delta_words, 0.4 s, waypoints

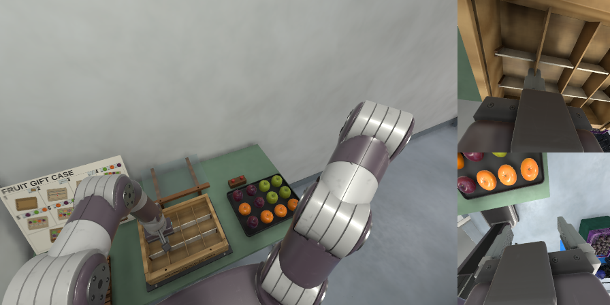R 337 678 390, 0 100 0, 92 0 40, 94. L -256 841 317, 0 100 0, 92 0 40, 2. Base. Camera 886, 0 72 69, 100 0 0

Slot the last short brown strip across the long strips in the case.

R left 34 down 24 away 41 cw 3 close 7 L left 1 down 12 away 3 close 2 B500500500
